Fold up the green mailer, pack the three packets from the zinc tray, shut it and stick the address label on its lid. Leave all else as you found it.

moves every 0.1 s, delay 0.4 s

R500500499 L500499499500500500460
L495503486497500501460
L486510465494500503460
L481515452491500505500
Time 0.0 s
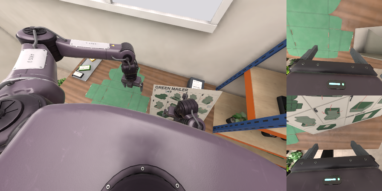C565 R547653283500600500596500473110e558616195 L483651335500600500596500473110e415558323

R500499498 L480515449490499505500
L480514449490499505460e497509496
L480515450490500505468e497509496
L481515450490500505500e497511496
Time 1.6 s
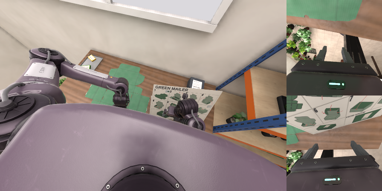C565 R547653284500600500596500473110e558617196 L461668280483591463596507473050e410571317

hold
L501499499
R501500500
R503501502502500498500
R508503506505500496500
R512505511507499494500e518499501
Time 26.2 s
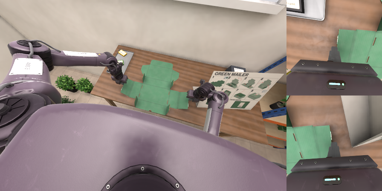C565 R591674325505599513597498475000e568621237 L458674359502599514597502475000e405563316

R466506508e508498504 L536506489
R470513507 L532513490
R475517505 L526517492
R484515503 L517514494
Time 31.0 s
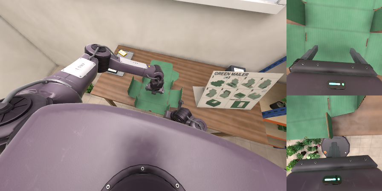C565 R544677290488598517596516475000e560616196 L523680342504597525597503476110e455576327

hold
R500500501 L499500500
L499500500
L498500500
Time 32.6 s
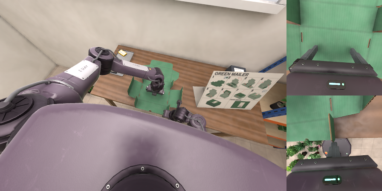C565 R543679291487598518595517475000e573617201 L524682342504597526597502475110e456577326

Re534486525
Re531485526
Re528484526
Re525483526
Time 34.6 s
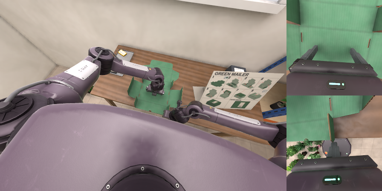C565 R543679291487597518595517475000e618582252 L524682342504597526597503475110e455577325

R501499503 L499511499
R501496505 L498511499
R502493505
R502491505501500500500
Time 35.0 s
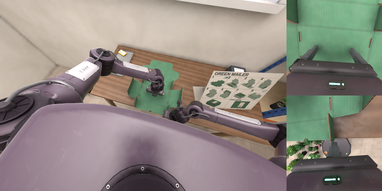C565 R544679291487598518596517476000e618581252 L524684342505597526597502475109e456578325

R501490505
R502489507
R503489509501501499500
R503489510502501499500
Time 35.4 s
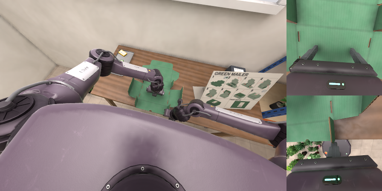C565 R545678293487598518596517476000e619581253 L525684342506596526597500475109e456579326

R503489512
R504489514
R505489517502501500500e501493506
R506490519503501499500e501493506
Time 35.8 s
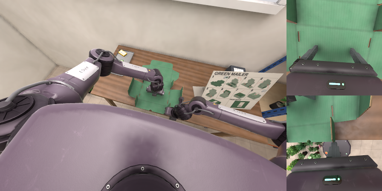C565 R545673295487597519596517476000e620579254 L525684343506596526597500475109e456579326

R506491521e500494507
R507492524503501499500
R508494527503501499500
R508497528
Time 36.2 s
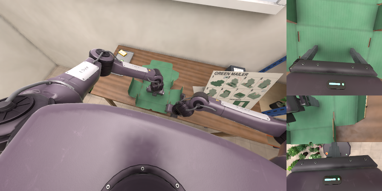C565 R546668300487597520595518476000e620577256 L525684343506596526597500476109e456579326

R508500529503501499500
R508502529
R508504528503500499500
R509509529503500499500
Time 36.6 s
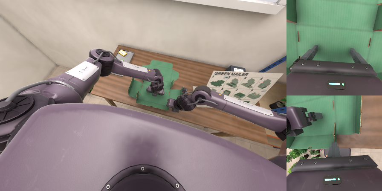C565 R549665308488597523595518476000e620575258 L525684343506596526597500476109e456579326

R508509528e493501511
R506491525502501500500e496494511
R505473524e499487511
R507479533500500500500
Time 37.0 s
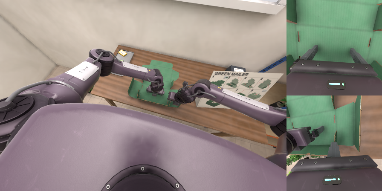C565 R552665320489596526596517476000e618575261 L525684342506596526597500476109e456579326

R511493545
R513501551498499500500
R513502552
R513504551498500500500
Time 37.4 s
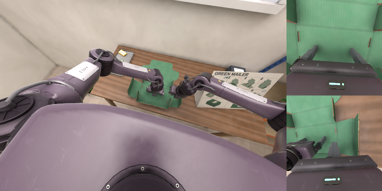C565 R554661331490595529595518476000e616573265 L525684342506597525597500476109e456579326

R513508548498500501500e466497532
R511513542498500501500e462496531
R510517535498500500500e455496531
R507526522498499500500e455500525
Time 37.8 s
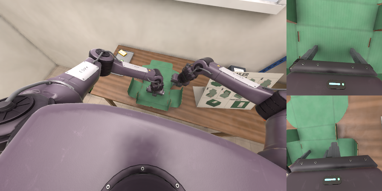C565 R559660353489596527596517476000e608572276 L525684342506597525597500476109e456579325

R503539506497499500500
R501537496
R500519495
hold
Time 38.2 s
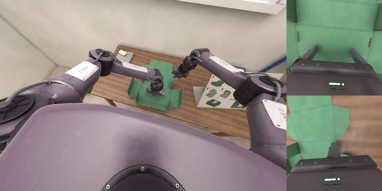C565 R564666371488597522595518476000e591571289 L525684342506597525597500476109e456579325

hold
hold
hold
hold
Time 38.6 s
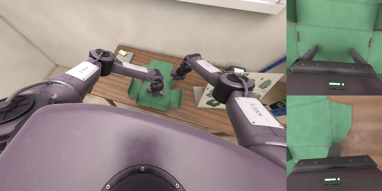C565 R565679372487597519596517476000e579576293 L525684342506597525597500476109e456579325

R500500497
hold
hold
hold
R500500497
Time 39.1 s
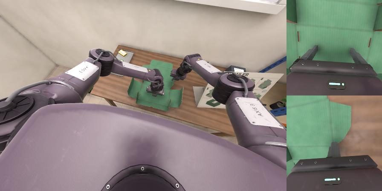C565 R565679372488597520596517476000e578576293 L525684342506596526597500476109e456579325

R499500496
R499497495
R498492494
R499490493
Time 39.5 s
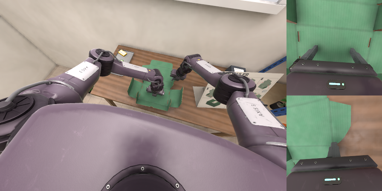C565 R565679372488597520596517476000e579576293 L525684342506596526597500476109e456579325

R499490494
R499490494
R498490492500499500500
R498489489
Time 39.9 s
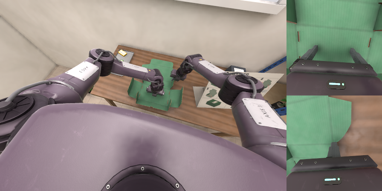C565 R564677370488597520596517476000e584575291 L525684342506597525597500476109e456579325

R497489487500500501500
R497491485500500500500
R497492483
R495493481499500500500
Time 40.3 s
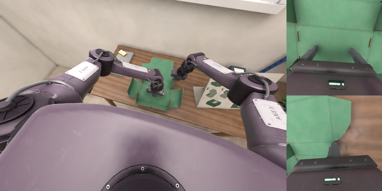C565 R564672368488597521596517477000e590572289 L525684342506597525597500476109e456579325

R495493478
R494495474499499500500e515496489
R494496472500499500500e515496489
R494499470
